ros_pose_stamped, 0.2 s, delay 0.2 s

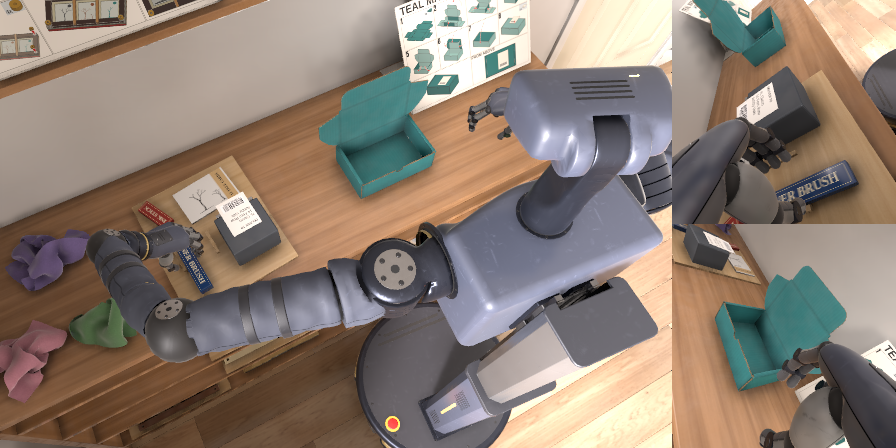R 398 -199 191, 11 14 -98, 64 75 18, 55, tips 15 11 124, 23 81 125, 6 81 126, -10 40 67, -21 39 59. L 392 566 98, 0 0 -100, -32 95 0, 42, tips 15 -18 124, 21 -75 126, 4 -76 125, -12 -77 122, -27 -78 110. Base. Camera -151 394 1171, 41 -15 -90, -37 -93 -1
right_pose: {position: {x: 0.3977, y: -0.1993, z: 0.1915}, orientation: {x: 0.345, y: 0.934, z: 0.084, w: 0.029}}
right_gripper: {position: 0.0550}
right_thumb: {thumb_x: 0.0149, thumb_y: 0.0112, thumb_z: 0.1240}
right_index: {index_x: 0.0234, index_y: 0.0813, index_z: 0.1253}
right_middle: {middle_x: 0.0064, middle_y: 0.0812, middle_z: 0.1256}
right_ring: {ring_x: -0.0100, ring_y: 0.0400, ring_z: 0.0666}
right_little: {little_x: -0.0212, little_y: 0.0393, little_z: 0.0594}
left_pose: {position: {x: 0.3920, y: 0.5660, z: 0.0981}, orientation: {x: 0.163, y: -0.987, z: -0.001, w: 0.002}}
left_gripper: {position: 0.0421}
left_thumb: {thumb_x: 0.0151, thumb_y: -0.0182, thumb_z: 0.1244}
left_index: {index_x: 0.0206, index_y: -0.0751, index_z: 0.1255}
left_middle: {middle_x: 0.0038, middle_y: -0.0755, middle_z: 0.1252}
left_ring: {ring_x: -0.0123, ring_y: -0.0766, ring_z: 0.1217}
left_little: {little_x: -0.0274, little_y: -0.0784, little_z: 0.1095}
base: {forward: 0.0000, left: 0.0000, turn_left: 0.000}

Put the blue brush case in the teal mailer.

right_pose: {position: {x: 0.3976, y: -0.1991, z: 0.1916}, orientation: {x: 0.345, y: 0.935, z: 0.085, w: 0.029}}
right_gripper: {position: 0.0548}
right_thumb: {thumb_x: 0.0150, thumb_y: 0.0120, thumb_z: 0.1240}
right_index: {index_x: 0.0233, index_y: 0.0812, index_z: 0.1253}
right_ring: {ring_x: -0.0100, ring_y: 0.0401, ring_z: 0.0663}
right_little: {little_x: -0.0216, little_y: 0.0393, little_z: 0.0587}
left_pose: {position: {x: 0.3954, y: 0.5620, z: 0.0754}, orientation: {x: 0.106, y: -0.994, z: 0.000, w: -0.001}}
left_gripper: {position: 0.0427}
left_thumb: {thumb_x: 0.0152, thumb_y: -0.0179, thumb_z: 0.1245}
left_index: {index_x: 0.0206, index_y: -0.0753, index_z: 0.1255}
left_middle: {middle_x: 0.0035, middle_y: -0.0760, middle_z: 0.1256}
left_ring: {ring_x: -0.0123, ring_y: -0.0764, ring_z: 0.1217}
left_little: {little_x: -0.0273, little_y: -0.0783, little_z: 0.1095}
